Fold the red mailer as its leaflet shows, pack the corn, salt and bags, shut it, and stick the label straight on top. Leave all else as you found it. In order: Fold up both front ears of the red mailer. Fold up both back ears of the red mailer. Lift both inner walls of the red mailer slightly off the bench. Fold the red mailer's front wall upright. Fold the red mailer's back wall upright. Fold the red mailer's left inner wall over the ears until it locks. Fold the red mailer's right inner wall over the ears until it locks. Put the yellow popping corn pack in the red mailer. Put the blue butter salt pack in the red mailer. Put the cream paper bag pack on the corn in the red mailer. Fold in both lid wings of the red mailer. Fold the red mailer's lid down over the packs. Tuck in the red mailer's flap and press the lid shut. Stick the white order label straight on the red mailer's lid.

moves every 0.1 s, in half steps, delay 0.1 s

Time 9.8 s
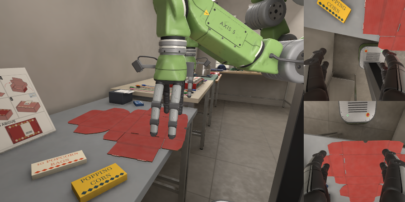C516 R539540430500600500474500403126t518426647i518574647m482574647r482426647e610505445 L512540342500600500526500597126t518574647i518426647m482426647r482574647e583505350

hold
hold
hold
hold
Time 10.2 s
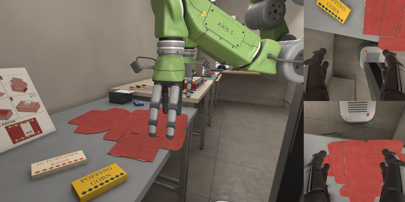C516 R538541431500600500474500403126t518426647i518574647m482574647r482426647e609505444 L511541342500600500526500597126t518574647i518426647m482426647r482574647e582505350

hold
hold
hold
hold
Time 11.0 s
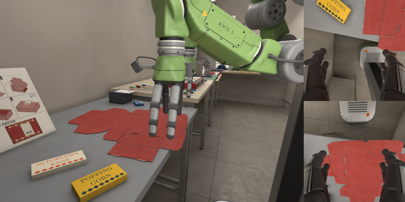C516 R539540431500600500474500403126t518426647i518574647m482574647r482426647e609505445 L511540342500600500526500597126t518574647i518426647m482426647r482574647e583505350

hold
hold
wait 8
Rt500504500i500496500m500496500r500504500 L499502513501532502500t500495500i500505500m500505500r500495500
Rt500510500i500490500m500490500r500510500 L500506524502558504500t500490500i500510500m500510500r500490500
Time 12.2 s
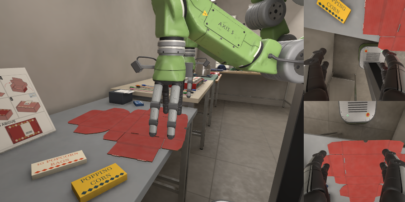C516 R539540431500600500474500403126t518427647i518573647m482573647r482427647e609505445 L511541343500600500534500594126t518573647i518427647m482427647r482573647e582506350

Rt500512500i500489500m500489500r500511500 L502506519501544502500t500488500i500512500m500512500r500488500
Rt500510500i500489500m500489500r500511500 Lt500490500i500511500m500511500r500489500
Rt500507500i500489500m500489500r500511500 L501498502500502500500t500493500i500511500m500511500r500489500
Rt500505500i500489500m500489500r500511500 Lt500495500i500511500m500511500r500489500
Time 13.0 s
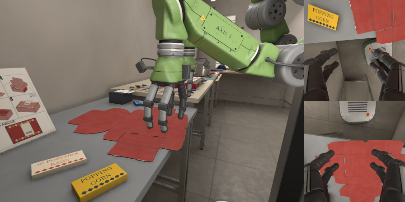C516 R539540431500600500474500403084t518447647i518547647m482547647r482453647e609505445 L511541346499600501552500586083t518553647i518454646m482454646r482546646e583507351

Rt500509499i500488485m500488485r500512485 Lt500491499i500513485m500513485r500487485
Rt500509496i500490488m500490488r500510488 Lt500491495i500510488m500510488r500490488
Rt500509492i500496493m500496493r500504493 Lt500491491i500503493m500503493r500497493
Rt500509488i500497497m500497497r500503497 Lt500491488i500502498m500502498r500498498
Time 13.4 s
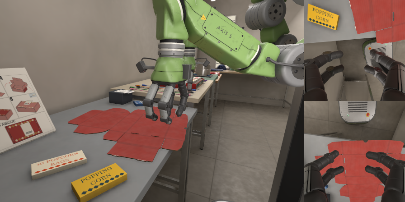C516 R539540431500600500474500403057t518458644i518531632m482531632r482469632e609505445 L511541346499600501552500586056t518542644i518469631m482469631r482531631e583507351

Rt500511489i500501500m500501500r500499500 Lt500490491i500502499m500502499r500498499
Rt500511497i500491496m500491496r500509496 Lt500489500i500511497m500511497r500489497
Rt500497503i500499500m500499500r500501500 Lt500503504i500501500m500501500r500499500
Rt500498499 Lt500501499i500498501m500498501r500502501
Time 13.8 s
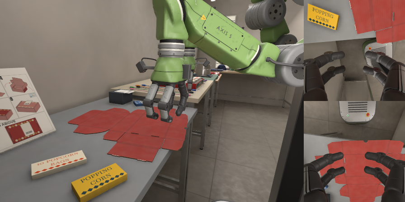C516 R539540431500600500474500403040t518470636i518527629m482527629r482473629e609505445 L511541346499600501552500586039t518530638i518475629m482475629r482525629e583507351

Rt500500495 L502498504500508500500t500500494
Rt500506496i500492497m500492497r500508497 L502502514501536502500t500497493
Rt500511496i500482492m500482492r500518492 L501506526500562504500
Rt500499500i500499500m500499500r500501500 L499510531500574504500
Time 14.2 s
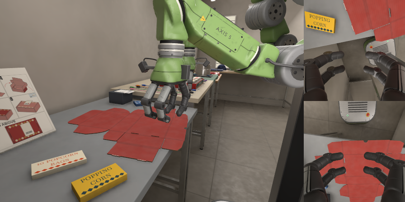C516 R539540431500600500474500403038t518471632i518525629m482525629r482475629e609505445 L511542347498600501566500575043t518530632i518471631m482471631r482529631e583508351

Rt500497499i500508503m500508503r500492503 L499510531502576504500
L499508531502578504500
L499508531502578504500
L499508531502576504500e500504504
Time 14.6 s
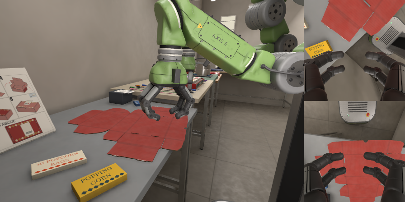C516 R539540431500600500474500403041t518470631i518528630m482528630r482472630e609505445 L510544354497600503596502528044t518530631i518471631m482471631r482529631e583512352

L499508531502576504500e500498504
Ri500501500m500501500r500499500 L499510531502576504500e500498504
L499510531502576504500e497500503
L498508529502578505500e495504504
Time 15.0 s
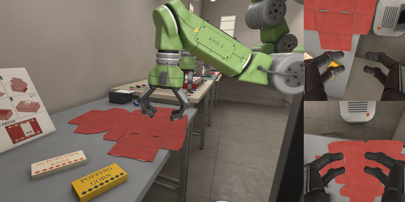C516 R539540431500600500474500403043t518470630i518530631m482530631r482470631e609505445 L509546361497600506596505472044t518530631i518471631m482471631r482529631e583512353

L498508529502578505500e494502505
L499508531502576504500e494498505
L499508531502576504500e490500507
L499510531502576504500e492502506
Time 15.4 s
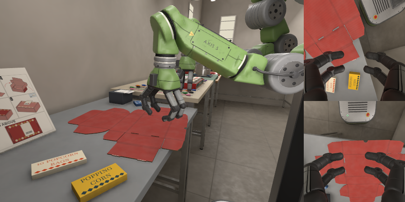C516 R539540431500600500474500403043t518470630i518530631m482530631r482470631e609505445 L508549369498600509560508420044t518530631i518471631m482471631r482529631e581512354

L500510530502578504500e492500506
L499508531502578504500e492496506
L499508531502576504500e490498507
L498508529502576504500e488498508
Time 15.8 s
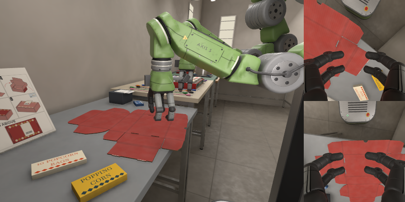C516 R539540431500600500474500403043t518470630i518530631m482530631r482470631e609505445 L508551374501600510514510401044t518530631i518471631m482471631r482529631e580512355

L497506528502570504500e488500508
L501504517502542504500e494502505
L502500505501514502500e501504502
hold
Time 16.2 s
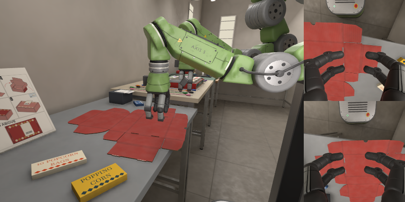C516 R539540431500600500474500403043t518470630i518530631m482530631r482470631e609505445 L507552379503599510474510404044t518530631i518471631m482471631r482529631e577512356

L502498499
hold
R501502502
R501506506504500500500
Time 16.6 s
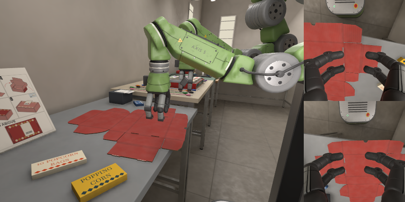C516 R539540431500600500474500403043t518470630i518530631m482530631r482470631e609505445 L507552379503599510474510404044t518530631i518471631m482471631r482529631e577512356

R499512512509498500500
R497518519513496501500
R497524523518496501500
R497528528522494501500
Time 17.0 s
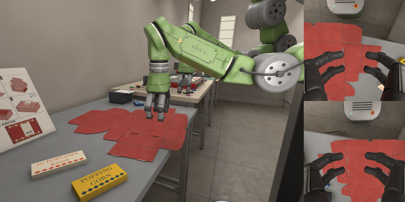C516 R538545435500600509476509403043t518470630i518530631m482530631r482470631e609507444 L507552379503599510474510404044t518530631i518471631m482471631r482529631e577512356

R494532536526492499500
R493534543530490500500e496522495
R492532545536490502500
R491530548542488501500
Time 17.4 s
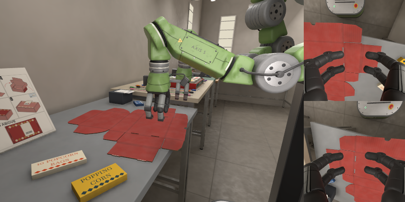C516 R536551443499596527482527405043t518470630i518530631m482530631r482470631e609510444 L507552379503599510474510404044t518530631i518471631m482471631r482529631e577512356

R488526551546484499500
R486524552548480499500
R483516551552478499500
R477506547556476499500
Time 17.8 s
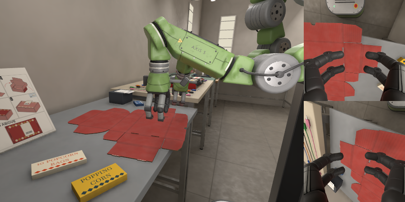C516 R533556454495582557493557418043t518470630i518530631m482530631r482470631e609515443 L507552379503599510474510404044t518530631i518471631m482471631r482529631e577513356

R473496543563472498500
R467482534567466499500
R458464523572462501500
R448444510580458502500
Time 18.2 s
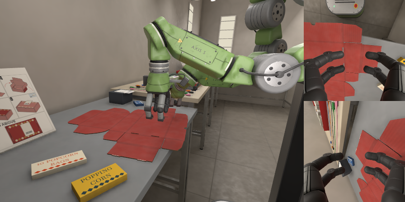C516 R525553464479548585509588453043t518470630i518530631m482530631r482470631e609519441 L507552379503599510474510404044t518530631i518471631m482471631r482529631e577513356

R443426495584456502500
R444416481580454504500
R446414467576456503500
R450416457571456503500
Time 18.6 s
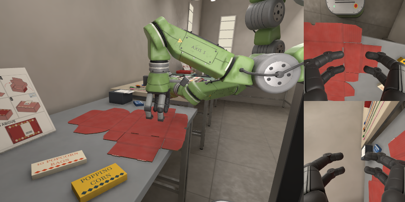C516 R512536462451495587513598513043t518470630i518530631m482530631r482470631e610523441 L507552379503599510474510404044t518530631i518471631m482471631r482529631e577513356

R455422448569458502500
R462436438565458498500
R465450430565458493500
R469468426562460488500
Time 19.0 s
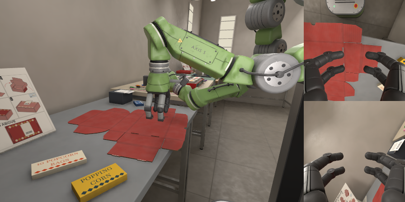C516 R502520449428459557502580560043t518470630i518530631m482530631r482470631e614525443 L507552379503599510474510404044t518530631i518471631m482471631r482529631e577513356

R474490422563460483500
R479510424560462478500
R484530430558466472500
R488546439555470467500
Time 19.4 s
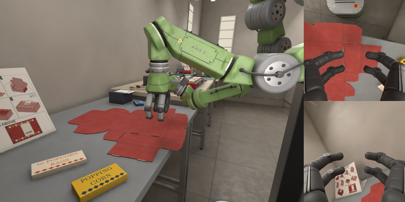C516 R495520429410457510489542590043t518470630i518530631m482530631r482470631e621525447 L507552379503599510474510404044t518530631i518471631m482471631r482529631e577512356

R494560452553474461500
R500572470549478458500
R505582487548482455500
R511586504547488453500
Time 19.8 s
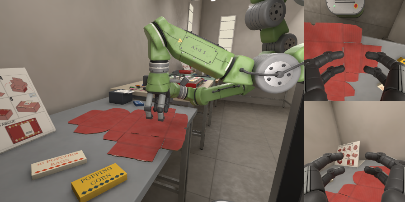C516 R494534421403482485482515597043t518470630i518530631m482530631r482470631e626524448 L507552379503599510474510404044t518530631i518471631m482471631r482529631e577512356

R516586517547492453500
R518582525544494452500
R517572529544492452500e476396495
R519562529546486451500e499482498
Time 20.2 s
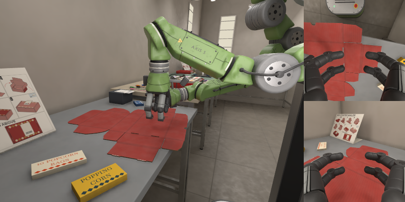C516 R496552424404520479477489597043t518470630i518530631m482530631r482470631e627510448 L507552379503599510474510404044t518530631i518471631m482471631r482529631e577512356

R520568535556480444500e494488496
R524572535566472436500e483482497
R526566528572462431500
R531558521576454429500
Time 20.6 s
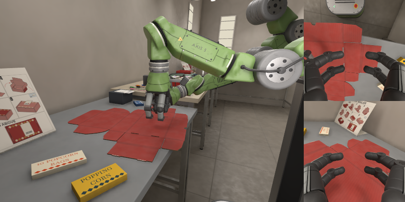C516 R498556426410534472462473588044t518470630i518530631m482530631r482470631e624503447 L507552379503599510474510404044t518530631i518471631m482471631r482529631e578510356

R534536518577452437500
R534508518571452453500e529488502 Le494532501
R532488514558450472500e504528500
R532488518549444483500e489518500
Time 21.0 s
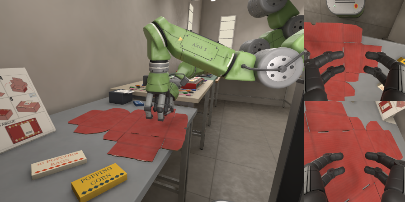C516 R505562430439572467423457548044t518470630i518530631m482530631r482470631e617495447 L507553379503599510474510404044t518530631i518471631m482470631r482529631e578509356

R530478528548436485500
R536486537552434484500
R538486542554436483500
R538482546556438479500
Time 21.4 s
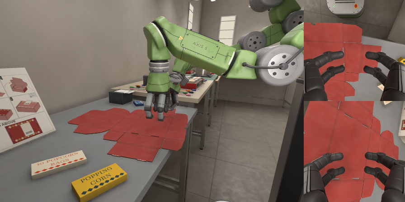C516 R512561437455580460414449496044t518470630i518530631m482530631r482470631e613487449 L507552379503599510474510404044t518530631i518471631m482471631r482529631e578508356

R537478549559440476500
R537474549562440472500
R538470551564442467500
R535466550566446462500
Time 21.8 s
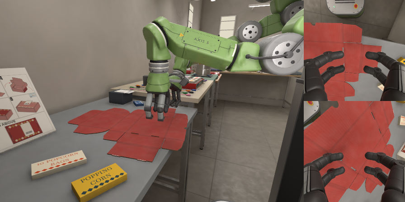C516 R519560447462583459431445452044t518470630i518530631m482530631r482470631e609476451 L507552379503599510474510404044t518530631i518471631m482471631r482529631e580501356

R535462548566450457500
R536458545569452454500e552506488
R537456543570456451500e558510483
R536454537567460444500e557518481
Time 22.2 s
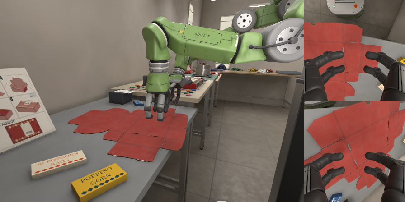C516 R524559458466586463456450425044t518470630i518530631m482530631r482470631e605464455 L507552379503599510474510404044t518530631i518471631m482470631r482529631e580494355

R529452531565464438500e562534477
R526450528565468434500e567540473
R525448531566466431500e574540469
R526446524566474427500e576540464
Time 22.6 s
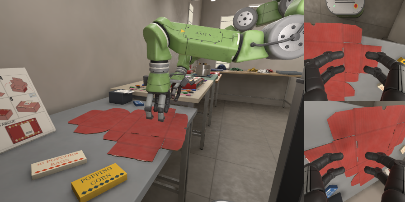C516 R527558464464586465475455415044t518470630i518530631m482530631r482470631e606462455 L507552379503599510474510404044t518530631i518471631m482470631r482529631e581492355

R524446515565480425500e577542461
R525446517565478425500e579542461
Re578542459
Re577542457
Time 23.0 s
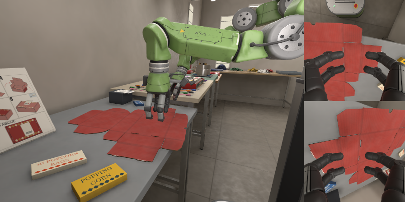C516 R527558467463586465481456412044t518470630i518530631m482530631r482470631e606462456 L507552379503599510474510404044t518530631i518471631m482470631r482529631e581492355

Re575542458
Re575542458
Re575542458
Re575542458
Re577542457
Re535532480 Le500500500
Re535532480 Le500500500
R483486501502498510500e505510496
R437460502507496534500e517534488
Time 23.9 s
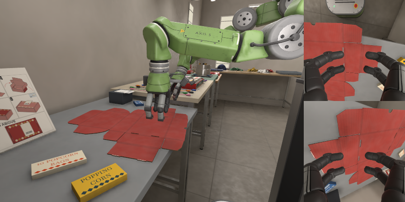C516 R527558467463586465481456412044t518470630i518530631m482530631r482470631e606462456 L507552379503599510474510404044t518530631i518471631m482470631r482529631e581492355

R400438503510494552500e519552485 Le498498501
R389424506513494560500e511544491
R392416513517498563500 Le498488501
R402414520519504562500
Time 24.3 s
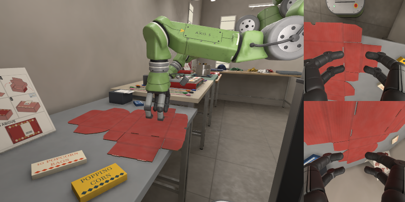C516 R502543468432567471503462408044t518470630i518530631m482530631r482470631e609471454 L507552379503599510474510404044t518530631i518471631m482470631r482529631e581493355

R407402528520510559500
R422398530514516555500
R431392533509522555500
R444396536503526551500
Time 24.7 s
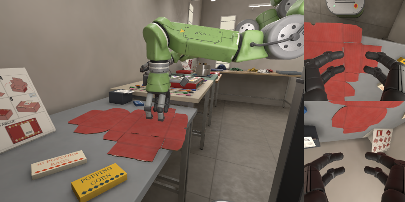C516 R486523474410541482507473404044t518470630i518530631m482530631r482470631e609474453 L507552379503599510474510404044t518530631i518471631m482470631r482529631e581492355

R457402541498530545500
R470412546495532537500
R483436556501534526500
R496476574517542503500
